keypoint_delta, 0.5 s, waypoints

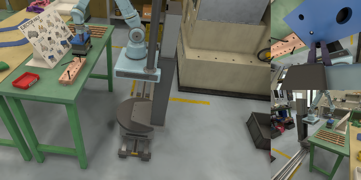R -361 650 1355, 0 100 0, 39 0 92, 12. Base. Camera 1597, 3 63 78, 100 -4 0

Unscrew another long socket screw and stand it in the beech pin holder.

R501497499510501503492501497 B500500500
